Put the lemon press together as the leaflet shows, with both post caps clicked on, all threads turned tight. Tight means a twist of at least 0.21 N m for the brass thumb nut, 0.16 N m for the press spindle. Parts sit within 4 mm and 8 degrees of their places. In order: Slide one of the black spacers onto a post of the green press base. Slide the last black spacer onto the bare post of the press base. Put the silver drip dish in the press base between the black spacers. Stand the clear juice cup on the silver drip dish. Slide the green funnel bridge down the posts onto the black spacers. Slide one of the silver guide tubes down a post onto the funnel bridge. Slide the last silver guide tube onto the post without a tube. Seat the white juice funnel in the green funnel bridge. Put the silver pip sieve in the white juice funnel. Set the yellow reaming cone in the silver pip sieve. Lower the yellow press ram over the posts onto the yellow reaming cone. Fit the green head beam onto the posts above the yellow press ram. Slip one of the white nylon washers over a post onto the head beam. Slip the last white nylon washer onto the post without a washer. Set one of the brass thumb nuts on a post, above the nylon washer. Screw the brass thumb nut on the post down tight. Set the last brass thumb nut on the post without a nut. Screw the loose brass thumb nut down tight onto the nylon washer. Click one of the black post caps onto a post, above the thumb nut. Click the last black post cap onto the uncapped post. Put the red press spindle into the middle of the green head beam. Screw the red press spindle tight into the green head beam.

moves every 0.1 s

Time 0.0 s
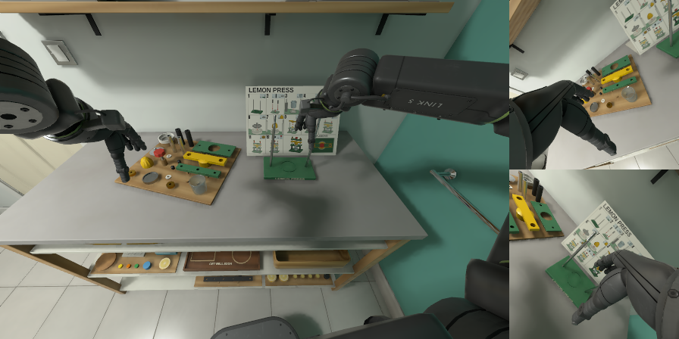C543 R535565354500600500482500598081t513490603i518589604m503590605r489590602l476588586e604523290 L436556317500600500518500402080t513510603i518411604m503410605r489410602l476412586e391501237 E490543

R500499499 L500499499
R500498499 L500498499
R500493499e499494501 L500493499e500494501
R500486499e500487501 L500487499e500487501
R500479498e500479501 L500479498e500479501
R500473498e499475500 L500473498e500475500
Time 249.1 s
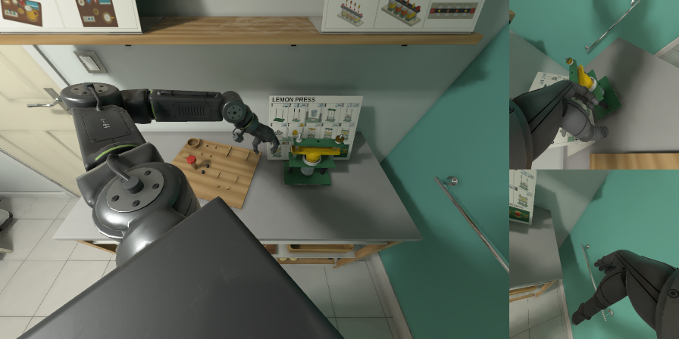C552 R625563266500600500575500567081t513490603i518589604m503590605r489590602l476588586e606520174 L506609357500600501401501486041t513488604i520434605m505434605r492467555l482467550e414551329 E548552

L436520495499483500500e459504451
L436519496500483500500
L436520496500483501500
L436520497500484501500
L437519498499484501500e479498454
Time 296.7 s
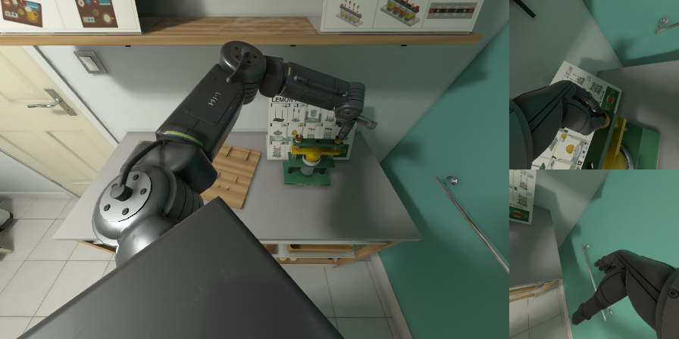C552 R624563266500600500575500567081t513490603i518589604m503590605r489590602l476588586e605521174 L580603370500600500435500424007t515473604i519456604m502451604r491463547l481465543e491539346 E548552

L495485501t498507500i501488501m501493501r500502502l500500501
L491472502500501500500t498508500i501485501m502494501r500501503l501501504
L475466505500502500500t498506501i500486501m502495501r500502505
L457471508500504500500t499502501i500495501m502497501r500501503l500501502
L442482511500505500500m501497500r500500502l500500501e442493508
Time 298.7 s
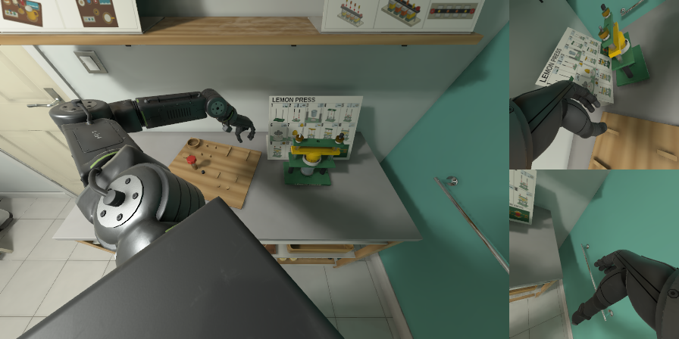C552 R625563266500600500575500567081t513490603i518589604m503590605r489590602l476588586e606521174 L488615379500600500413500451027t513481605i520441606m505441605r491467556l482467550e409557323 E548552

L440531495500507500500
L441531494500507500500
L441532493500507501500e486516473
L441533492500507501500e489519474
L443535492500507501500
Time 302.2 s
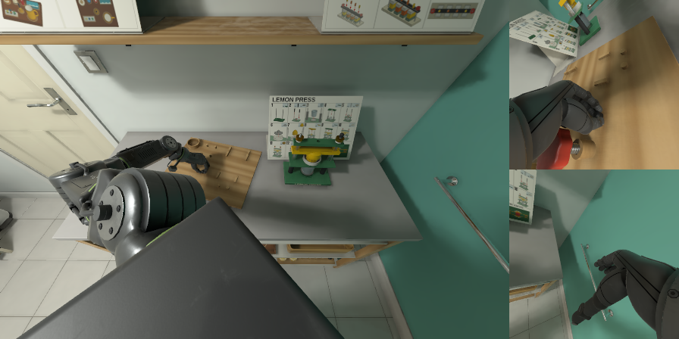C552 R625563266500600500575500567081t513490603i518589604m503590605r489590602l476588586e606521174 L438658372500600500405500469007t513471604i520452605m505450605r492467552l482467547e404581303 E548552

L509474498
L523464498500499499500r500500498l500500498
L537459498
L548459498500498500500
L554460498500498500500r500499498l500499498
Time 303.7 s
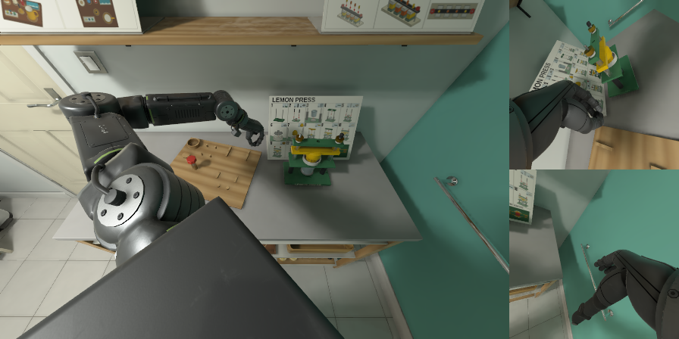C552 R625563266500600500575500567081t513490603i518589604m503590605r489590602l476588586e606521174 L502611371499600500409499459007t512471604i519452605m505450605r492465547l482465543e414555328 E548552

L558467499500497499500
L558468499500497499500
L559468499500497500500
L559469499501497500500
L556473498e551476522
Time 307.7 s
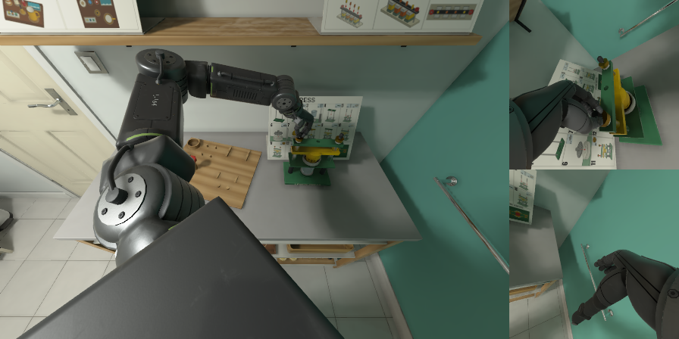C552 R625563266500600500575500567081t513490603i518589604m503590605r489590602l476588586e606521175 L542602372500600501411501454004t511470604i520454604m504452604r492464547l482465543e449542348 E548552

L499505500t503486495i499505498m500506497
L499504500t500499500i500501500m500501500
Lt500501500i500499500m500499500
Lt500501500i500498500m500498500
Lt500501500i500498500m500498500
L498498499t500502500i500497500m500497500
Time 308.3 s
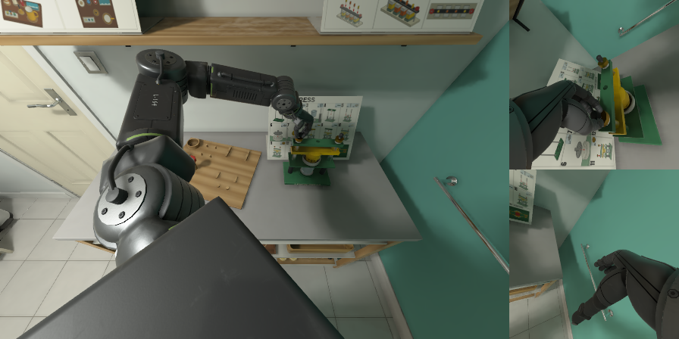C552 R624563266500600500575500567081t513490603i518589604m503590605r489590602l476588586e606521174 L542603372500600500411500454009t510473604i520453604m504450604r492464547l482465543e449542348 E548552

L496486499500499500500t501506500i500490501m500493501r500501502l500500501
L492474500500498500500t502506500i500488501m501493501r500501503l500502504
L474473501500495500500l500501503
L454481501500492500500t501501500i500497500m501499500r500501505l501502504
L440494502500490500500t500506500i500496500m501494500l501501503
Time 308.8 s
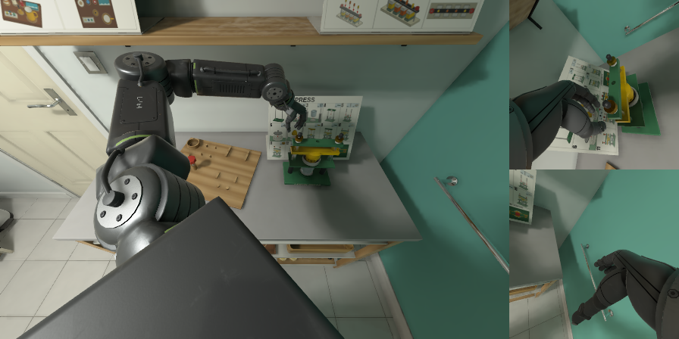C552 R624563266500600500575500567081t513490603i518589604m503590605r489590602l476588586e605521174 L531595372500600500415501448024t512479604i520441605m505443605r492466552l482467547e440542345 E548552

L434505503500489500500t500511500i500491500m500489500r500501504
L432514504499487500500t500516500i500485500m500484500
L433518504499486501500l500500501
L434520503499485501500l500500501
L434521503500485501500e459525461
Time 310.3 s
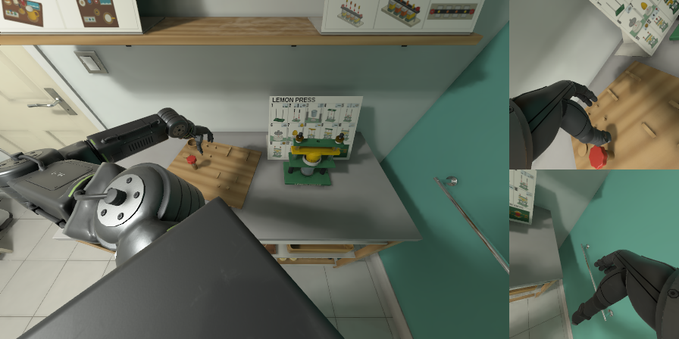C552 R625563266500600500575500567081t513490603i518589604m503590605r489590602l476588586e606521174 L446624379501600499466500406057t512496604i520426605m505426605r492467556l482467550e396566297 E548552

L440529502500488501500e495505479
L445529502500490501500e497505485
L460528501500493501500e499506492
L476524500500496501500
L489516499
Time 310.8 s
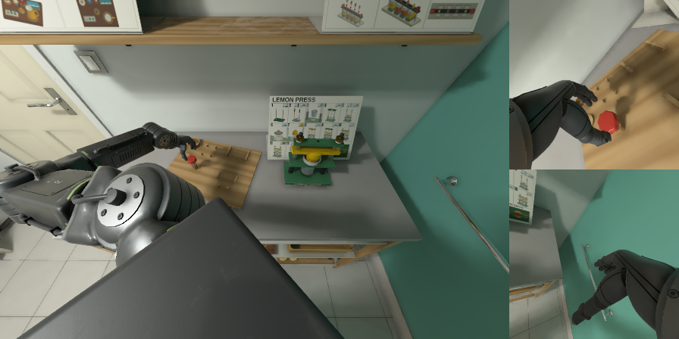C552 R625563267500600500575500567081t513490603i518589604m503590605r489590602l476588586e606521175 L428635380500600499478499403057t512496604i520426605m505426605r492467556l482467550e395568292 E548552

L496507499
L499501499501499500500
hold
hold
L500499499
L500500499
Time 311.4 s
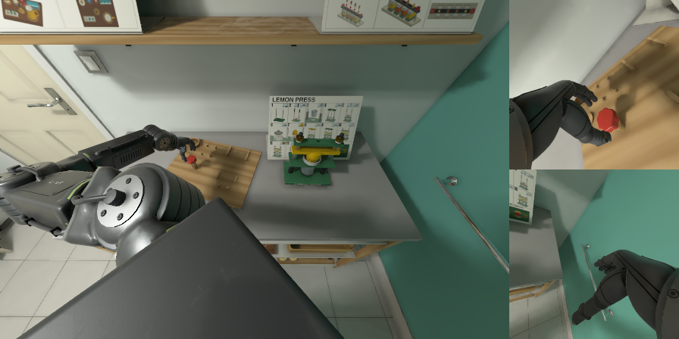C552 R625563267500600500575500567081t513490603i518589604m503590605r489590602l476588586e606521175 L427637380500600500479500402057t512496604i520426605m505426605r492467556l482467550e395569291 E548552

L501503499
L502507499
L501510498
L500512498t500496500i500502500m500503500
L500512498t500491500i500508500m500508500
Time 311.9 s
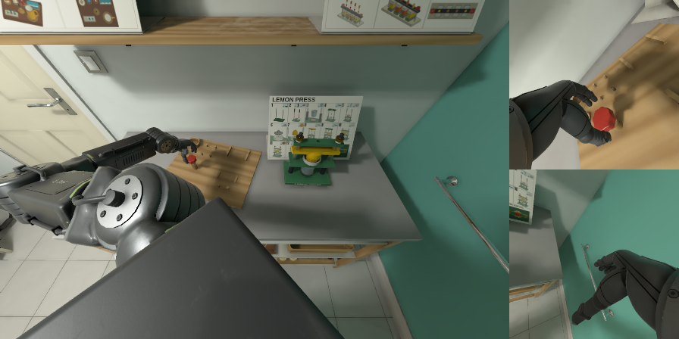C552 R625563267500600500575500567081t513490603i518589604m503590605r489590602l476588586e606521174 L427640379500600499479499402056t512495604i520426605m505426605r492467556l482467550e396570292 E548552

L500510499t500487500i500512500m500512500
L500508499t500493500i500508500m500508500
L499505499t501495500i500502500m500502500r500500499
L499503499t501489498i499502499m500504498r500500498l500500498
Lt502482497i499506499m500507498r500500497
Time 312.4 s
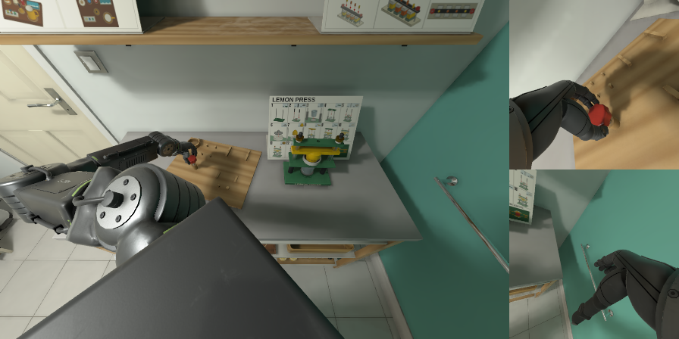C552 R625563267500600500575500567081t513490603i518589604m503590605r489590602l476588586e606521175 L427644379500600500479500402039t512486604i520435605m505435605r492467555l482467550e396571293 E548552

Lt501483497i499507499m500508498l501500498
Lt501483497i499509499m500510498r500500497l501500498
hold
L500498499r500500498l500500498
L500489499501501500500t501482496r500500498l500500498e499499496
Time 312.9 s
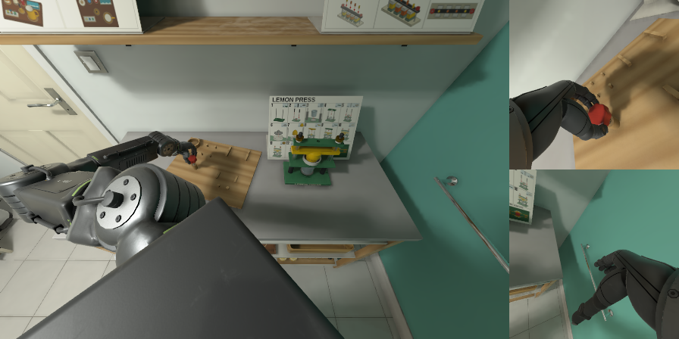C552 R625563267500600500575500567081t513490603i518589604m503590605r489590602l476588586e606521175 L427644380500600499479499402036t513485604i520436605m505436605r492467551l483467546e396571293 E548552

L500477499e497494494
L501463500r500500498l500500498e495488493
L504455502e495485497
L514450508e498486506
L526451514t500482496r499499499l500499499e502488517
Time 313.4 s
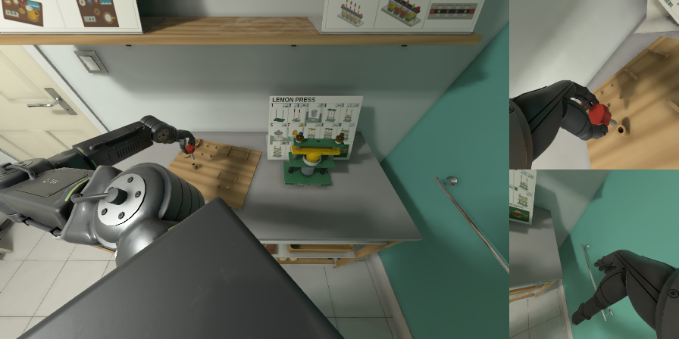C552 R625563267500600500575500567081t513490603i518589604m503590605r489590602l476588586e606521175 L430627382500600500478500402036t513484604i520436605m505436605r492467549l482467544e395567292 E548552

L538455519e506491527
L546462522e510492535
L552468522e514492541
L555472520r500499499l500499500e518490544
L558476517e521490544
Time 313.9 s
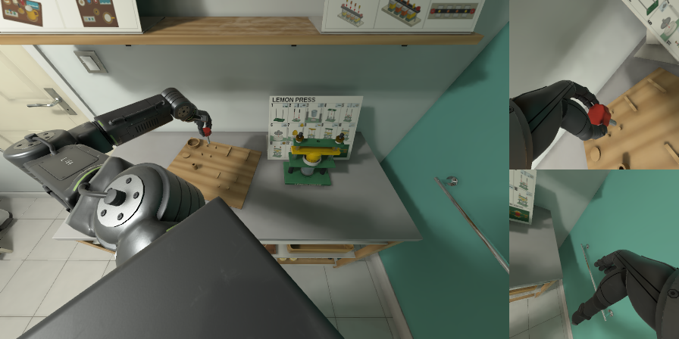C552 R625563266500600500575500567081t513490603i518589604m503590605r489590602l476588586e606521174 L452612391500600500478500402036t512484604i520436605m505436605r491466548l482465543e399563306 E548552

L560478515
L561480513
L561481510
L562482507
L562482504
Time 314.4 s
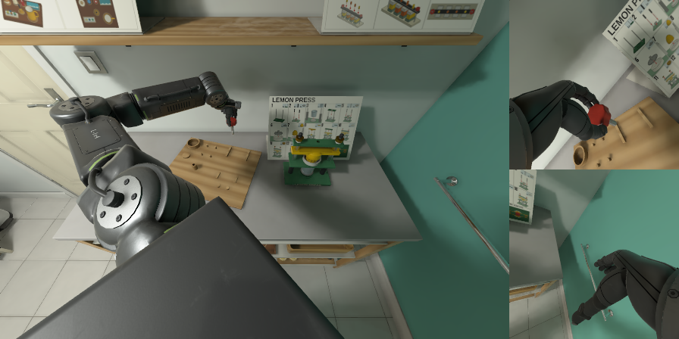C552 R625563266500600500575500567081t513490603i518589604m503590605r489590602l476588586e606521174 L479604396500600500478500402036t511484604i520436605m505436605r492465547l482465543e412556326 E548552

L563483500
L563483497
L563484494
L563484492
L562484489
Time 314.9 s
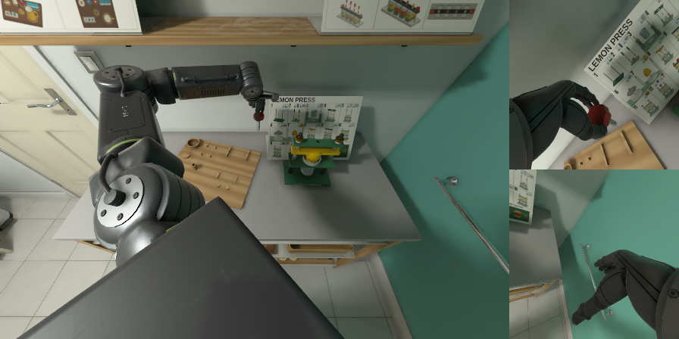C552 R624563266500600500575500567081t513490603i518589604m503590605r489590602l476588586e606521174 L507597395500600500478500402036t511484604i520436605m505436605r492465547l482465543e430547340 E548552

L562483486e550480521
L561484483t502482496r500499499e550479517
L560484480e553480514
L559484477e552482510
L558485475
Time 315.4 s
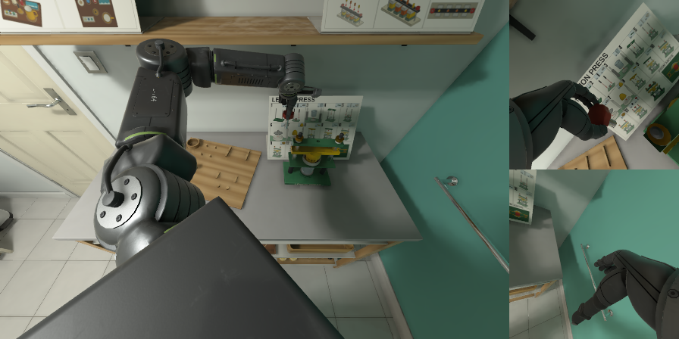C552 R624563266500600500575500567081t513490603i518589604m503590605r489590602l476588586e606521174 L534590387500600500478500402036t512484604i520436605m505436605r492464547l482465543e452538348 E548552

L557486472e554482503
L556488469e555479499
L553490466e554475494
L546495467e549480492
L532504475e536489493
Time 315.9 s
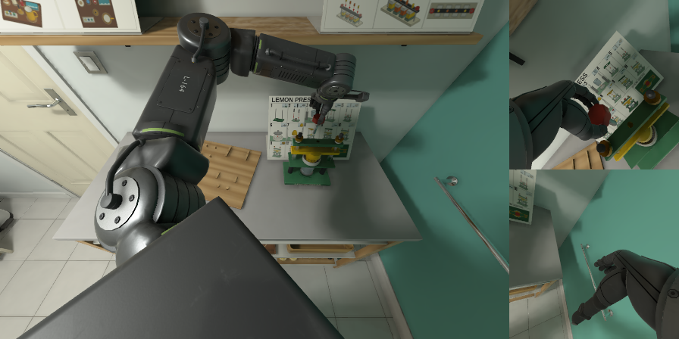C552 R624563266500600500575500567081t513490603i518589604m503590605r489590602l476588586e605521174 L557587374500600500478500402036t512484604i520436605m505436605r492464547l482465543e475529347 E548552

L518511485e523501497
L507511493e511504499
hold
hold
L498499499
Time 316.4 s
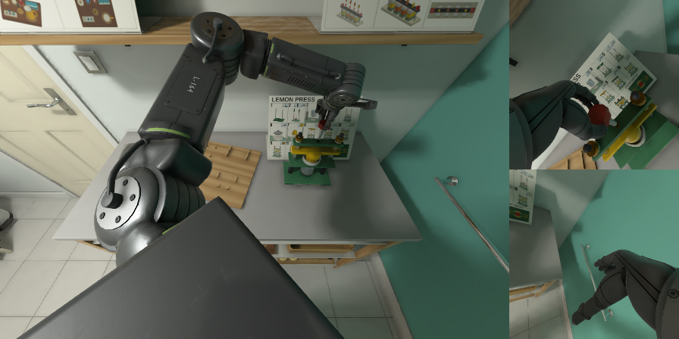C552 R624563266500600500575500567081t513490603i518589604m503590605r489590602l476588586e606521174 L561590371500600500478500402036t512484604i520436605m505436605r492464547l482465543e480529346 E548552

hold
hold
L499500499
L499501499
L499503499
L499504499
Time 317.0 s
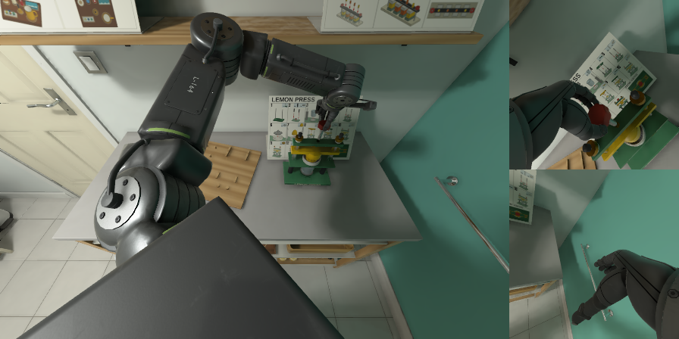C552 R624563266500600500575500567081t513490603i518589604m503590605r489590602l476588586e605521174 L561590371500600500478500402036t512484604i520436605m505436605r492464547l482465543e480529346 E548552

L499505499
L499506499
L498506499
L498506499
L499506499
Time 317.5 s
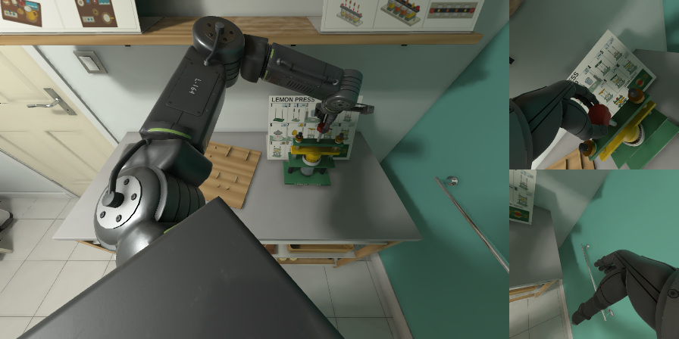C552 R624563266500600500575500567081t513490603i518589604m503590605r489590602l476588586e605521174 L560593371500600500478500402036t512484604i520436605m505436605r492464547l482465543e481530346 E548552

L499506499
L499505499
L499505499
L499505500
L499506500
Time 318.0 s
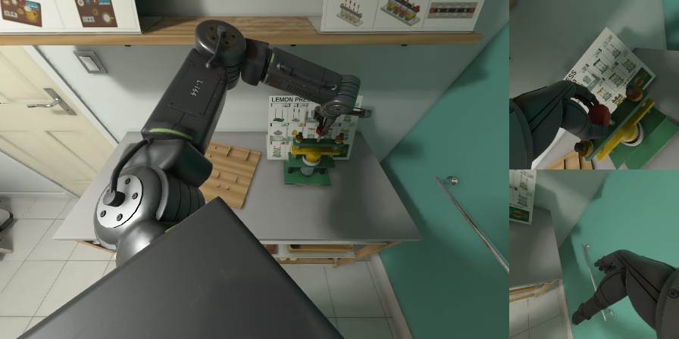C552 R624563266500600500575500567081t513490603i518589604m503590605r489590602l476588586e605521174 L561596371500600500478500402036t512484604i520436605m505436605r492464547l482465543e481532347 E548552

L499506499
L499506499
L499505499
L498505499
hold
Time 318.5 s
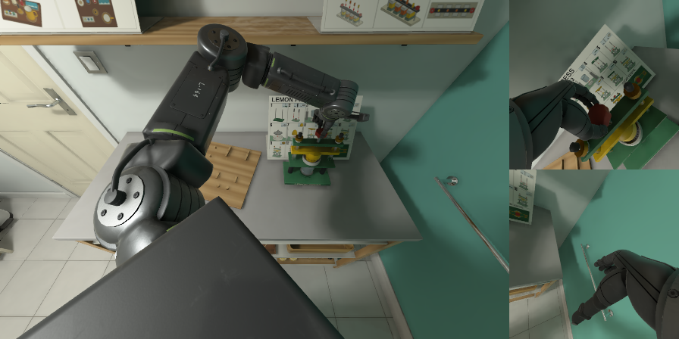C552 R624563266500600500575500567081t513490603i518589604m503590605r489590602l476588586e605521174 L560599371500600500478500402036t512484604i520436605m505436605r492464547l482465543e482533347 E548552

hold
L499500500
L499500500499500500500
hold
hold
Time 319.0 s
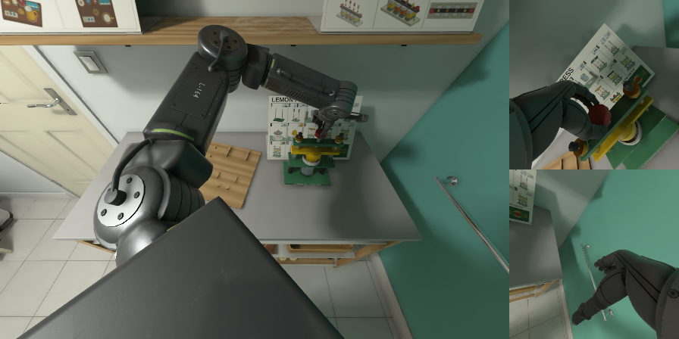C552 R624563266500600500575500567081t513490603i518589604m503590605r489590602l476588586e606521174 L560599371500600500478500402036t512485604i520436605m505436605r492464547l482465543e482533347 E548552

L499500500500522500500t502486497i500506499m500507498e484501503
L499500499500545500500t501495500i500502500m500502500
L499501499500562500500t500499500i500501500m500501500e463505505
L499501499499566499500
L499501499499565499500i500501500m500501500
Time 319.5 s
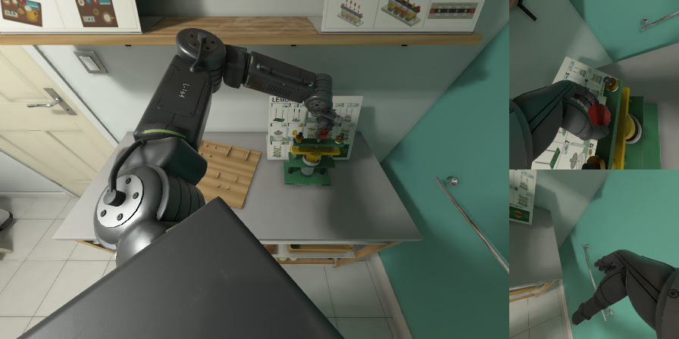C552 R624563266500600500575500567081t513490603i518589604m503590605r489590602l476588586e606521174 L561600371498600499418498442038t513486605i520435605m505435605r492464547l482465543e471535349 E548552

L500500500500562499500t500495500i500502500m501502500r500502509l501502507
L500499500500562498500t500490499i500505500m501505499r500502507l501502505
L499499500499564498500t500485497i499507499m500507498r500500503l500501502
L500499500499567498500r500500498l500500498
L500499499498567498500t499488498i499505499m500505499r500500498l500500499
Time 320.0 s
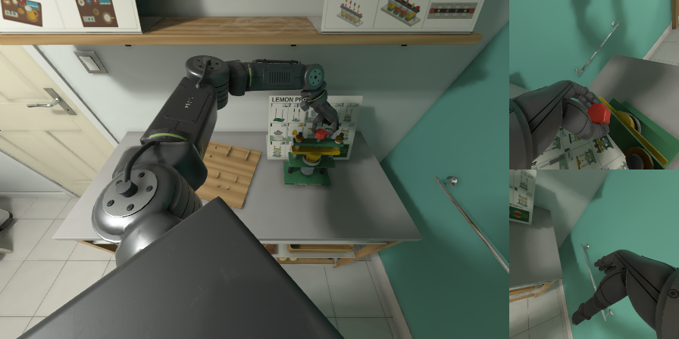C552 R624563266500600500575500567081t513490603i518589604m503590605r489590602l476588586e606521174 L560600372498600501406497535037t515485605i520436606m505435605r492466551l482467546e472546350 E548552

L501499498498536497500t499495500i500503500m500502500r500501500
L501499498499491498500t499501500i501500500m501500500r500500502l500500501e494498500
L500499499500455500500t499501500i500499500m500498500l500500501
L499499499500439500500t499501500i500498500m500497500
L499499498500437499500t500502500i499497500m500497500e478472499
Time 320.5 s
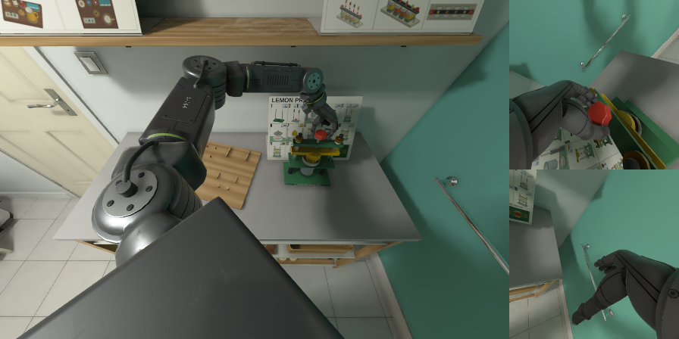C552 R624563266500600500575500567081t513490603i518589604m503590605r489590602l476588586e606521174 L560601372497600500400497505041t514488605i520434606m505433605r492466553l482467548e470546350 E548552

L500498497500439498500t500504500i500496500m500496500
L500499498500440498500t499504500i500496500r500500501l500500501e500479497
L501498499501437498500r500500502
L501498500501434499500t499495500i500504500m500505500r500500502l500500502
L500497501502432499500t499496500m500505500
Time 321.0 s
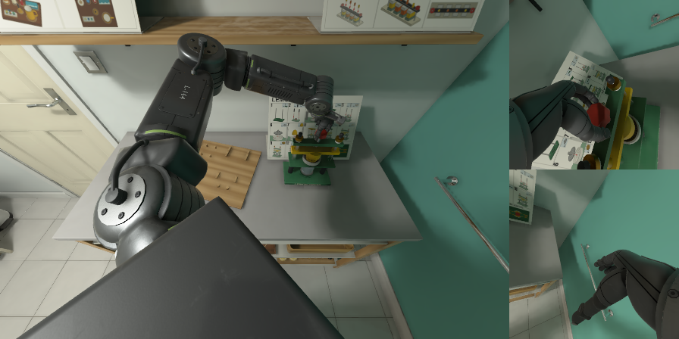C552 R624563266500600500575500567081t513490603i518589604m503590605r489590602l476588586e606521174 L560600371500600498439498421044t513489605i520432606m505433605r492466555l482467549e471536349 E548552

L500497500502449499500t499496500m500505500
L500498499502491500500t500499500i500501500m500501500
L500499499501532501500t501494499i499502499m500502499e483502502
L498500499500557501500t501490498i499504499m500504499r500500498l501500498
L497500500500565500500t500488498i499505499m500505499
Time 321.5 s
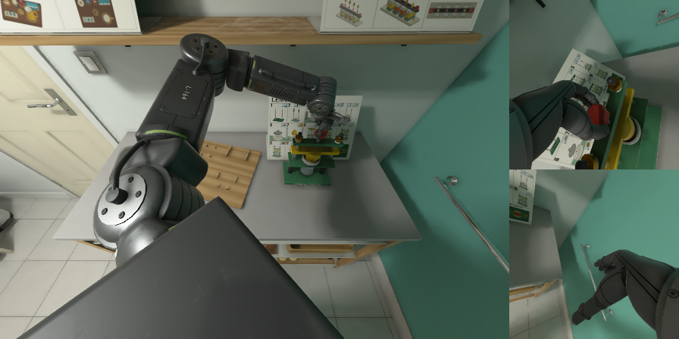C552 R624563266500600500575500567081t513490603i518589604m503590605r489590602l476588586e605521174 L560600371498600499427498431037t514485604i519436605m505435605r492466554l482467549e472537349 E548552

L497499500500564499500r500500497
L499499501500561498500t498489498i500506499m500508498l501500498
L499499501500561498500r500500498
L499499501500563498500r500500498l500500498
L499499501499566498500t497489498r500500498l500500498e537525499
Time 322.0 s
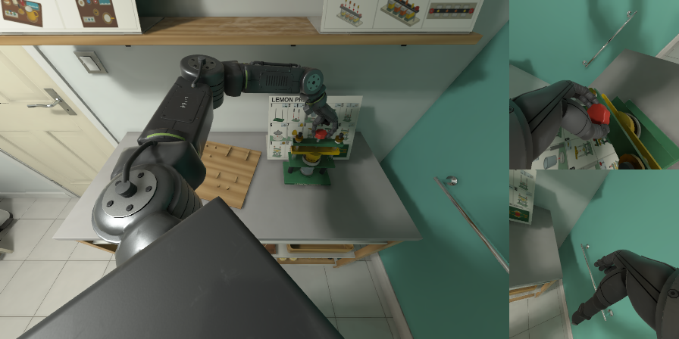C552 R624563266500600500575500567081t513490603i518589604m503590605r489590602l476588586e606521174 L560601371498600501400498509036t515485604i520437605m505436605r492466551l483467546e469546350 E548552

L500499500498563498500t497491499i499504500m500506499
L500499500499527498500t498497500i500502500m500502500r500499500l501500500
Re500499501 L501499500500483499500t500501500i500500499m500499500r500500501l500500501e488494501
L500499500500450500500t499501500i500499500m500498500
L499499499500438499500t499501500i500498500m500497500l500500501
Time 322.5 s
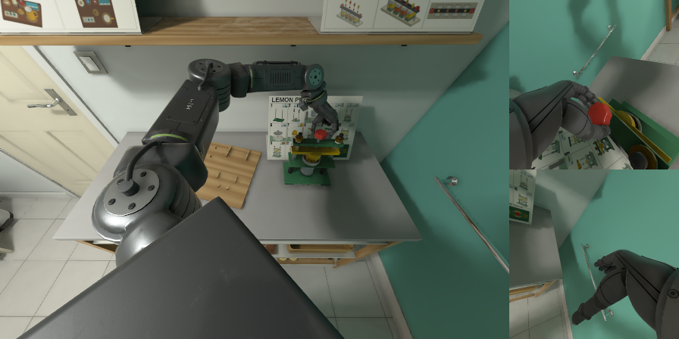C552 R624563266500600500575500567081t513490603i518589604m503590605r489590602l476588586e605521174 L560601372498600501402498520040t515488605i521435605m506434605r492466551l482467546e473547350 E548552

L499498498500438498500t500502500i500498500m500497500e478469498
L500498497500440498500t500503500i500497500m500496500
L500498497500440499500i499497500m500498500e505482498
L500498498500437499500t499502500r500500502l500500501
L500498500501433499500t498494500i499505500m500505500r500500504l500500504
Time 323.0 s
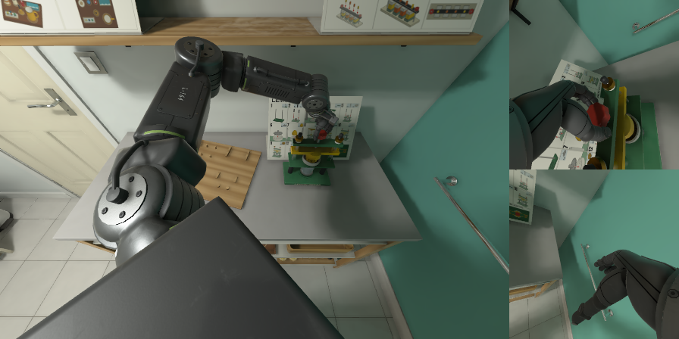C552 R624563266500600500575500567081t513490603i518589604m503590605r489590602l476588586e606521174 L560601371499600498426498432047t515490605i520431605m506431605r492466552l482467547e469538349 E548552

L500498501502432499500t498494500e542493495
L500498501502444500500m500505500
L500498500502466500500i500501500m500501500
Lt502491499i500502500m500502499r499500499l500500499
Lt503486498i500504500m499504499r500500497l500500498
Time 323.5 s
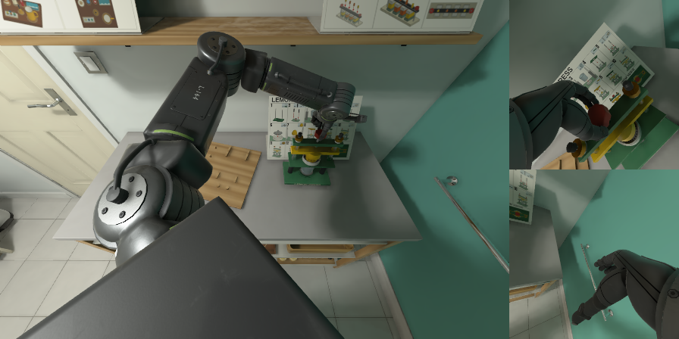C552 R624563266500600500575500567081t513490603i518589604m503590605r489590602l476588586e605520174 L560601372501600499478500402039t512487605i520436605m506435605r492466555l482467550e480536348 E548552

Lt503487498
Lt503486498i499506499m500506499l501500498
L499499500500512501500r500500498l501500498
L500500500500534501500r500500498
L499500499500554500500m500505499r500500498l500500498e465505505
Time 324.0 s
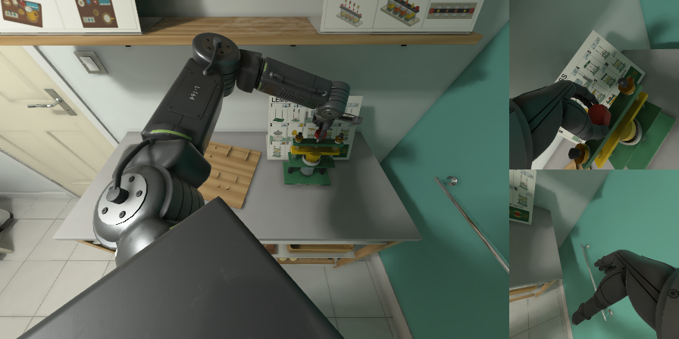C552 R624563266500600500575500567081t513490603i518589604m503590605r489590602l476588586e605521174 L560601372499600499456499410037t513486605i519437605m505436605r492466551l483467547e478536348 E548552

L499500499500564499500r500500498l500500498
L498500499500566499500
L499500499500563499500r499499498l500500498
L500499499500561499500
L500499499500561498500
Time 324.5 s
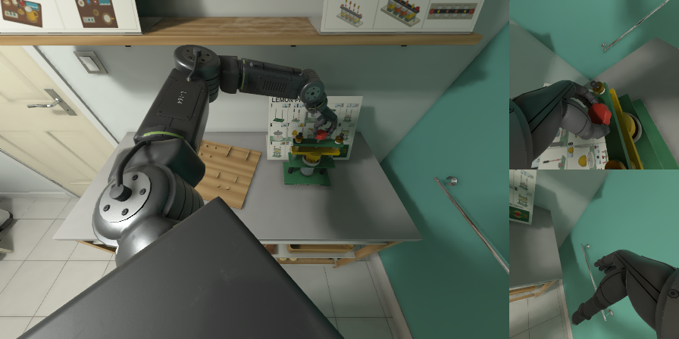C552 R624563266500600500575500567081t513490603i518589604m503590605r489590602l476588586e606521174 L560601371498600500401498485037t515486605i519436605m505436605r492466548l482467544e467541350 E548552

L500499499499564498500t499487497r500499499l500499499
L499500499499566498500
L500499498498558498500t498491499i500505500m500504500e545517495
L500499498499518498500t499498500i500502500m500501500l500501500
L500499498500475499500t500501500i499500500m500499500r500501501
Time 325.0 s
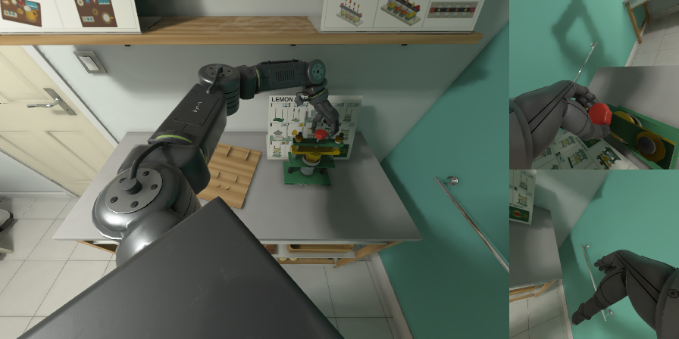C552 R624563266500600500575500567081t513490603i518589604m503590605r489590602l476588586e605520174 L560601371500600501413499550038t515487605i520436605m505436605r492465548l482466543e478550349 E548552

L499499499500446500500t500501500i500498500e464480502
L498499498500438500500t501501500i500498500m500497500
L499498498500438499500t501502500i500497500m500497500
L500499497500440498500t500504500i500496500m500496500e495478498
L501499498500439498500
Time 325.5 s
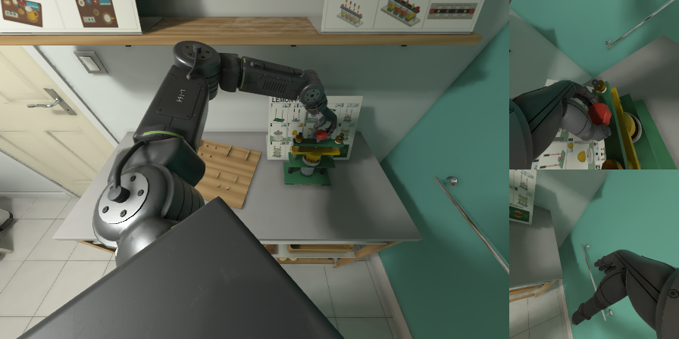C552 R624563266500600500575500567081t513490603i518589604m503590605r489590602l476588586e606521174 L560601371498600500408498461046t515490605i520431605m505432605r492466549l482467543e467540350 E548552

L501499499501436499500t497498500i500501500m500501500r500500505l501500506
L500498501501433499500t498494500i500505500m500505500r500500507l501500507
L500497501502433499500
L500498500502465500500i500505500m500504500l500500502
L500499499502510500500i500501500m500501500e497500500
